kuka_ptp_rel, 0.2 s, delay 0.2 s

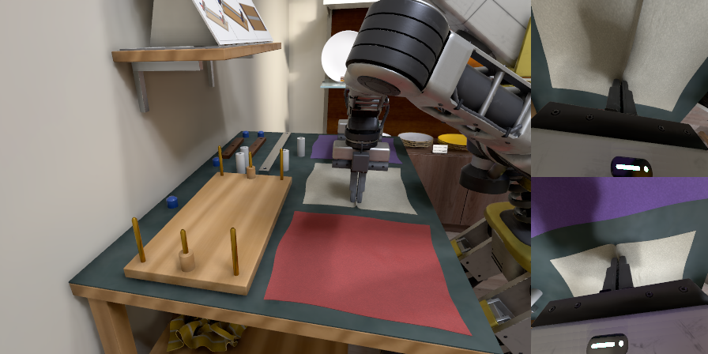R joints 99 45 -91 134 98 -90 -1, 297 -133 13, 0 0 -100, -100 0 0, 2. L joints 122 26 -113 127 -71 67 1, 301 65 13, 0 -1 -100, -100 0 0, 2. Torso joints 254. Base. Camera 335 738 342, 23 -89 -39, -97 -23 -3

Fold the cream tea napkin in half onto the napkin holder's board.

R: PTP_REL {A1 1.78, A2 0.17, A3 1.98, A4 -0.43, A5 2.70, A6 -1.50, A7 -0.67}
R: GRIP(0.3)
L: PTP_REL {A1 1.73, A2 0.47, A3 1.88, A4 -0.55, A5 2.39, A6 2.28, A7 -0.72}
L: GRIP(0.0)
